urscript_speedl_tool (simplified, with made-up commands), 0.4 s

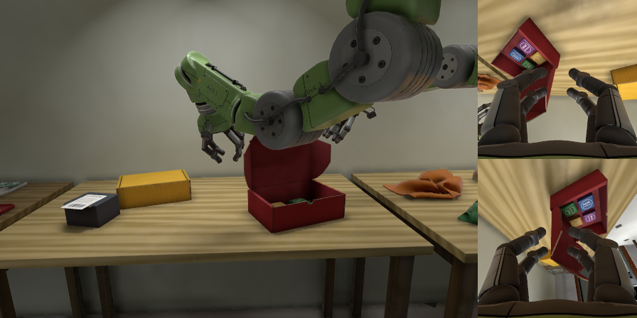R 316 158 997, -48 87 2, -9 -3 -99, 34, tips 19 -25 147, 18 25 147, -18 25 147, -18 -25 147. L -35 175 819, 27 88 39, -94 16 30, 33, tips 19 25 147, 18 -24 147, -18 -24 147, -18 25 147. Base. Camera 402, -1 23 97, 100 3 0

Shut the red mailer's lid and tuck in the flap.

right: speedl(in_tool([0.000, 0.000, 0.000, 0.00, 0.00, 0.00]), a=5)
right: rq_move(188)
right: set_thumb([0.000, 0.000, 0.000])
right: set_index([0.000, 0.000, 0.000])
right: set_middle([0.000, 0.000, 0.000])
right: set_ring([0.000, 0.000, 0.000])
left: speedl(in_tool([-0.078, 0.005, 0.018, 0.21, -0.03, 0.70]), a=5)
left: rq_move(187)
left: set_thumb([0.000, 0.000, 0.000])
left: set_index([0.000, 0.000, 0.000])
left: set_middle([0.000, 0.000, 0.000])
left: set_ring([0.000, 0.000, 0.000])
set_base([0.000, 0.000, 0.000])
